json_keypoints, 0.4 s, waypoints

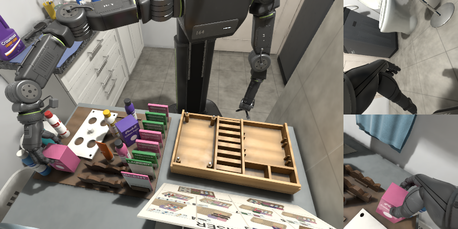R 452 -656 897, 9 25 -96, 92 -40 -2, 45, tips 13 11 105, 19 69 105, 5 68 105, -8 34 52, -17 33 47. L 83 318 392, -47 -15 -87, 25 -97 3, 81, tips 13 10 103, 18 -89 104, 3 -90 105, -11 -90 102, -24 -88 86. Base. Camera 822 -338 1428, -62 12 -78, 24 97 -4
{"right": {"points": [441.3, -686.0, 1012.5, 422.5, -643.0, 897.4, 482.0, -669.2, 896.3], "thumb": [13.2, 10.8, 104.7], "index": [19.4, 68.6, 105.1], "middle": [5.1, 68.4, 104.8], "ring": [-8.0, 33.6, 52.2], "little": [-17.1, 32.8, 47.1]}, "left": {"points": [139.5, 335.7, 496.5, 95.7, 269.5, 393.5, 70.9, 366.9, 390.5], "thumb": [12.6, 10.4, 103.3], "index": [17.7, -89.0, 104.3], "middle": [3.3, -89.5, 105.2], "ring": [-10.5, -90.1, 102.1], "little": [-23.7, -87.9, 85.7]}, "base": [0.0, 0.0, 0.000]}

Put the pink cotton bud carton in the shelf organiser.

{"right": {"points": [464.3, -676.3, 1105.9, 441.0, -622.6, 998.1, 486.8, -642.4, 990.2], "thumb": [13.8, 23.1, 103.5], "index": [18.9, 63.3, 104.6], "middle": [5.1, 62.0, 103.3], "ring": [-8.0, 33.5, 49.6], "little": [-17.2, 32.7, 44.7]}, "left": {"points": [139.3, 335.9, 496.5, 95.5, 269.6, 393.4, 70.7, 367.1, 390.4], "thumb": [12.6, 10.3, 103.3]}}
